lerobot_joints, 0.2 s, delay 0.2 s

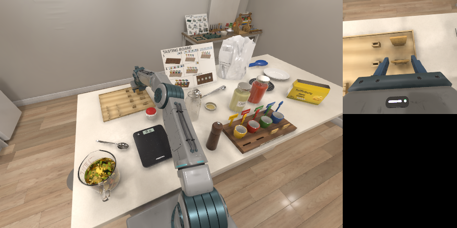R joints 12 67 27 45 -33 38 10, 890 -28 43, 57 1 -82, 2 -100 0, 62. Torso joints 537. Base. Head -24 44. Camera -1 117 642, 66 -29 -69, -41 -91 0
{"j1.pos": 12.2, "j2.pos": 66.8, "j3.pos": 27.5, "j4.pos": 44.6, "j5.pos": -32.7, "j6.pos": 38.4, "j7.pos": 10.4, "grip.pos": 57, "t1.pos": 537.0, "forward.pos": 0.0, "left.pos": 0.0, "turn_left.pos": 0.0, "pan.pos": -24.0, "tilt.pos": 44.0}

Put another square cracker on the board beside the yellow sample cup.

{"j1.pos": 12.0, "j2.pos": 66.9, "j3.pos": 27.3, "j4.pos": 44.4, "j5.pos": -32.8, "j6.pos": 38.7, "j7.pos": 10.4, "grip.pos": 44, "t1.pos": 537.1, "forward.pos": 0.0, "left.pos": -0.2, "turn_left.pos": 0.0, "pan.pos": -23.9, "tilt.pos": 43.9}
